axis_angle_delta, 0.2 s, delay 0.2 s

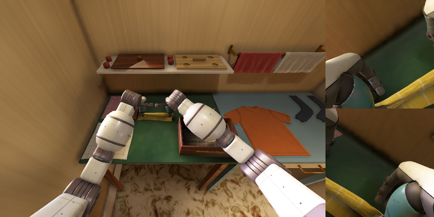R 775 -48 41, 2 0 -100, 100 0 2, 25, tips 21 35 153, 30 80 154, 6 80 154. L 778 137 41, 1 1 -100, -100 0 -1, 25, tips 22 -35 153, 30 -80 154, 6 -81 154. Base. Head 0 46. Camera 187 0 683, 70 0 -72, 0 -100 0

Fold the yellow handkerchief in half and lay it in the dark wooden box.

right position: -0.2 0.2 3.0; rotation: 0.02 -1.00 0.01 1.6; gripper: 3.8; thumb: 0.0 -0.6 0.0; index: 0.0 0.6 0.0; middle: 0.0 0.6 0.0
left position: -0.2 -0.1 3.0; rotation: 0.00 -1.00 0.01 1.6; gripper: 3.7; thumb: 0.0 0.6 0.0; index: 0.0 -0.6 0.0; middle: 0.0 -0.6 0.0
base: 0.0 0.0 0.0
